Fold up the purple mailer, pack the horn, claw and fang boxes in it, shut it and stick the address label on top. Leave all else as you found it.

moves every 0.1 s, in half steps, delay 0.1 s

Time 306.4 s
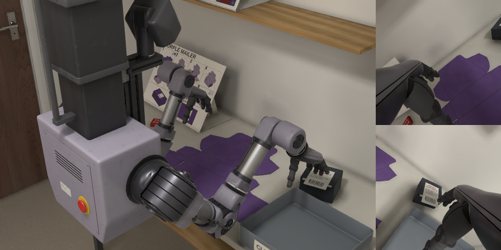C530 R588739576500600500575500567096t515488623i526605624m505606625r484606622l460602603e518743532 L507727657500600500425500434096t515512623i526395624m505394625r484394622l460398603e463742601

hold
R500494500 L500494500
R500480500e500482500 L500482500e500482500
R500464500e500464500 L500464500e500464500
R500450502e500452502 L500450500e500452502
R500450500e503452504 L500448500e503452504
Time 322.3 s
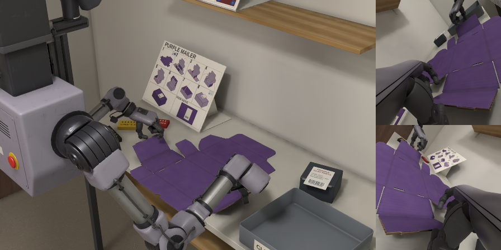C530 R543766592504597526487475596026t516518607i523574610m505543574r489540566l473538560e484742509 L465766680526596502406525524025t515482607i523426609m505457575r489460566l473462559e381741627

R488502511 L507502486
R491506506t503506501 Lt503495501
R495508503500500500500t502505501
Rt501503502 Lt501498502
Rt500502502 Lt500499502
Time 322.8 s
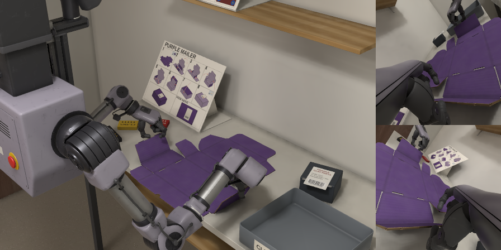C530 R541764594505597523487477597022t518522607i523574610m505543574r489540566l473538560e483743513 L467764678524597502406523525022t518478607i523426609m505457575r489460566l473462559e384741625

Rt499501503 Lt500500503
Rt499500503 Lt500500503
Rt499500503 Lt500500503
Rt499500503
R498508500 L500510498t501499502
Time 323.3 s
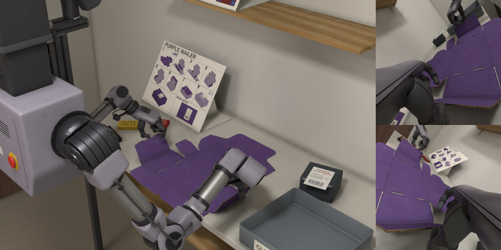C530 R541764594505597523487478597024t517520608i523574610m505543574r489540566l473538560e483743513 L467764678524597502406523525024t516481608i523426609m505457575r489460566l473462559e384741625

R508508488 L489508508
R517502474 L479502519
R507480472 L474484511
R487460474t500499499 L478464494500502500500t499501499
R450470473500502502500 L503462467501514506500
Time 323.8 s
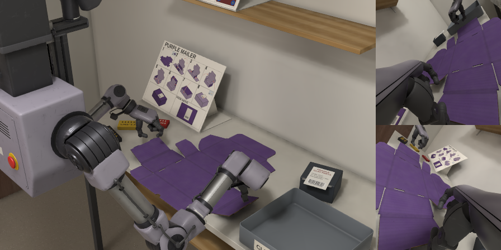C530 R543763590504597523487477597023t516520610i523574610m505543574r489540566l473538560e485742508 L463763681524597501406523524023t517480610i523426609m505457575r489460566l473462559e380741628

R421494465498504502500 L532472445502528512500
R404520460499506504500t500499499 L560492433503542516500
R400534459499508504500 L574508432504550520500
R396544460497508505500 L580514433504554522500
R396546458497506505500 L577514435504552520500
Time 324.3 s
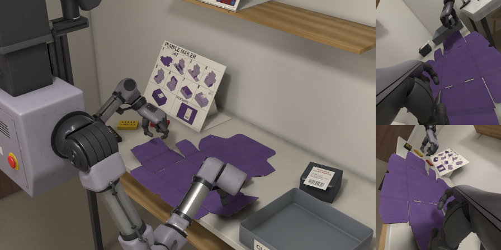C530 R524763581504597523492478597025t516519609i523574610m505543574r489540566l473538560e471747495 L472759667514599498414513549025t516481609i523426609m505457575r489460566l473462559e398738624

R398544460497506505500 L557510450503540516500
R398544460497506505500 L539506463504528511500
R400542461497506505500 L520504480503516505500
R409538463499506504500
R427532470499506504500 L502500500500500500500
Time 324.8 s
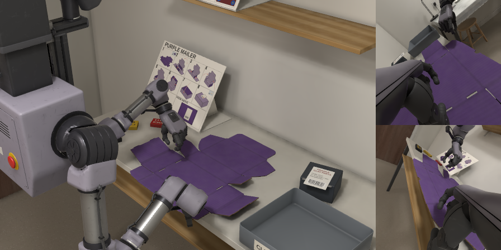C530 R497774570502598520499480598025t516519608i523574610m505543574r489540566l473538560e439750487 L485761655501600499434502575025t516481609i523426609m505457575r489460566l473462559e418727619

R449524480
R476512491498502502500
hold
hold
hold
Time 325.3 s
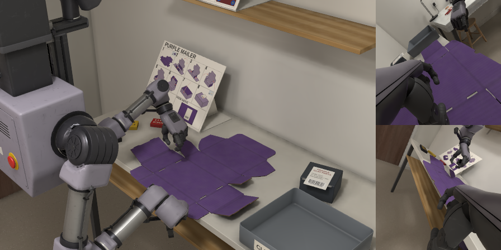C530 R485779565500598519503481598025t516519608i523574610m505543574r489540566l473538560e423747485 L485761655501600499434502575025t516481609i523426609m505457575r489460566l473462559e418727619

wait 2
Li500498502
Lt500505507i500492510m500499511r500501505l500501501
Lt499515514i501481515m500490531r500499524l501503515
Lt500525514i502476512m500462546r499473549l499489539
Lt500523506i502482504m500441536r496445548l492456546
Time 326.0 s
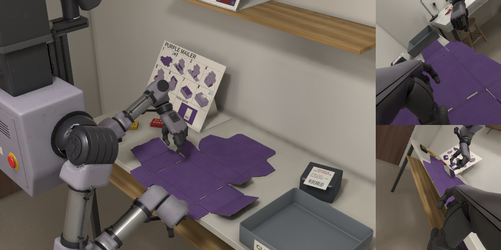C530 R485779565500598519503481598025t516519608i523574610m505543574r489540566l473538560e423747486 L485761655501600499434502575037t515488617i524415621m505455590r489462576l474465564e418727619

Lm500457517r495438526l487436526
Lt500506499i500496499m500476501r497465505l490453504
Lm500490499r499484498
Lt500502500r499493499l499493497
Ri499494503
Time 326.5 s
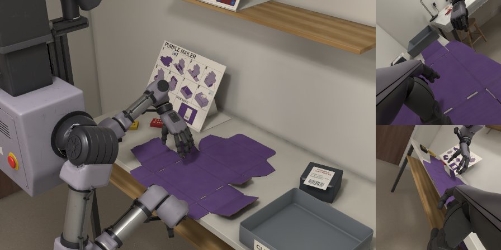C530 R485779565500598519503481598025t516519608i523574610m505543574r489540566l473538560e423747486 L485761655501600499434502575096t515511623i526397625m505397625r484398622l461403606e418727619

Ri499492503 Ll499496498
Ri499494503
Ri500504504
Ri502516503
Ri502516503
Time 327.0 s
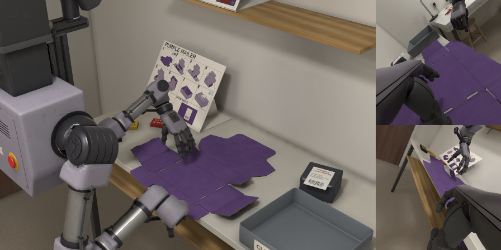C530 R485779565500598519503481598023t516519608i523569614m505543574r489540566l473538560e423747485 L485761655501600499434502575096t515512623i526396625m505394625r484393622l460398603e418727619

Ri502517501
Ri502517500
Ri502517499
Ri502517497
Ri502517495
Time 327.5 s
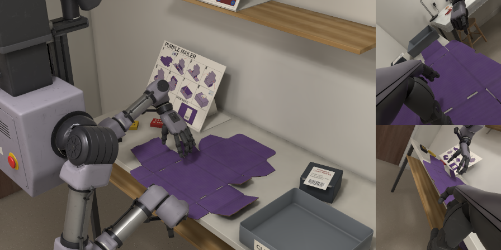C530 R485779565500598519503481598037t516518608i525598617m505543574r489540566l473538560e423747486 L485761655501600499434502575096t515512623i526396625m505394625r484393622l460398603e418727619

Ri502517494
Ri502516493
Ri501512495
Ri501509496
Ri501506497
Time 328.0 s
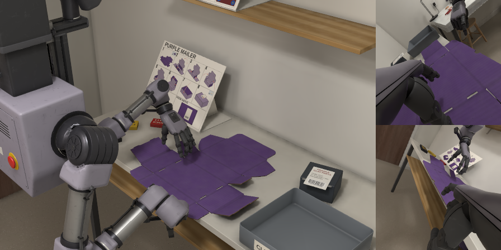C530 R485779565500598519503481598050t516519608i528624608m505543574r489540566l473538560e423747486 L485761655501600499434502575096t515512623i526396625m505394625r484393622l460398603e418727619

R500502500i501506497 L500502500t500494501i500502500m500502500r500502500l500501501
R498518500i501505498 L500524500t500493501i500505500m500505500r500505500l501503502
R498538500i501504498 L498550502i500504500m500505500
R496554503i501504498 L496562501m500505500r500504500l501503501
R499560504i501505497 L498558500r500503500l501503501
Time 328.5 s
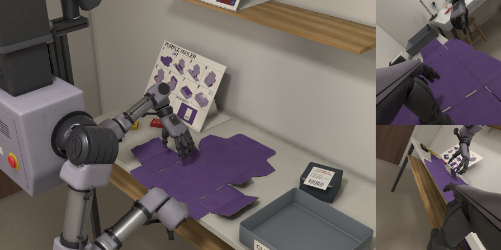C530 R485783566500598519503481598055t516518608i529634604m505543574r489540566l473538560e422747485 L485766656501600499434502575090t515506624i525401626m505398625r484398622l461401605e418728619

R505548513 L500548500r500503500
R513528524i501504496 L500538502i500501500
R516512529i501504496 L500532502
R518502529 L500528502
R514482520 L496528499
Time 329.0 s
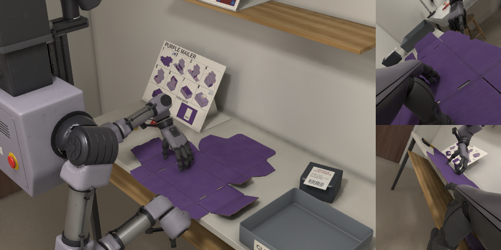C530 R487793570500598519503481598059t516518608i530641598m505543574r489540566l473538560e424749490 L485777656501600499434502575089t517506624i525402625m505401625r485401622l462407608e417728619

R511460512i500502498 L493528497t497498501m500500501
R513446514i500503498 Lt496497501i500499500
R520440520
R530440529498504502500i501508491 Lt495496501m500499502
R535446532495506507500
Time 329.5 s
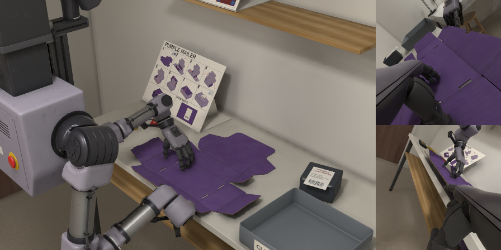C530 R491783575500598519502481598058t516518608i530640601m505543574r489540566l473538560e429751498 L486778657502600500433501574090t518507624i525402625m505402624r485401622l462407608e417728619

R540450537487510515500i501505493 Lt494495500
R542454536476514523500i501505493 Lm500499502
R542458534468522531500i501505493 Lt493495500
R537466529460526535500 Lm500500502
R529478525462526532500i501505493
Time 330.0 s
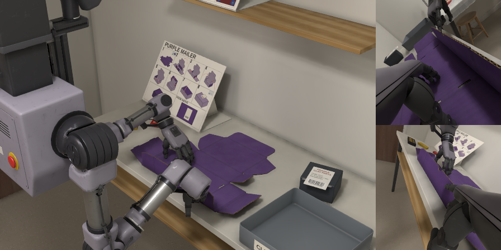C530 R500773583486599504511497599060t516518608i530644596m505543574r489540566l473538560e443752515 L486777657502600500433501574090t517506624i525401625m505401625r485401622l462407608e417729619

R525486521466522525500i501505493 Lt492495500m500500502
R515494511478514515500i501504493
Ri501504493 Lt492495501m500501503
Ri501504493 Lt492494501
Ri501504493
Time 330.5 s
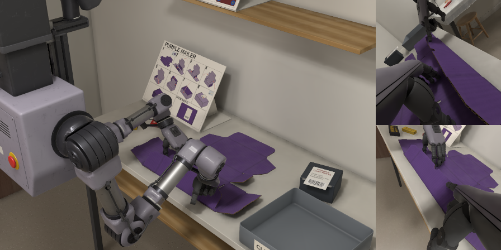C530 R504769587468594486523522595062t516518608i531648590m505543574r489540566l473538560e453749530 L486777657502600500433502574090t516506624i525401625m505401625r485401622l462407607e417729619

hold
R504508497i501503495
R508518498500500500500i500501498 Lt496495501i500501500m500499501
R510524498498498500500i500499502 Lt500493501i500503501m500500499
R510526498498498500500i499494509 Lt501490502i500505501m500501500
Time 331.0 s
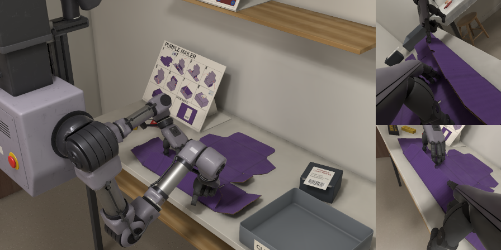C530 R505771587468594486522522595064t516518608i531651585m505543574r489540566l473538560e454749529 L486777657503600499433502574089t514506624i525402625m505401626r485401622l462407607e416729619

R506520499i499488516 Lt501486502i500506501m500502500
Lt501487502
Ri499488516 Lt500488502i500504501
Ri498488515 Lt500490501i500503500
Ri498488515 Lm500501501
